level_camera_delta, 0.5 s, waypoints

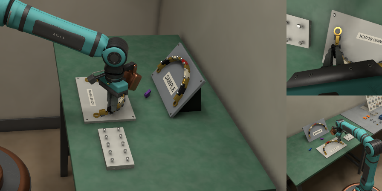R -26 980 1448, 0 100 0, -65 0 76, 10. Camera 1027, 5 54 84, 100 -9 0

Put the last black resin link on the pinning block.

R496506508500499500490
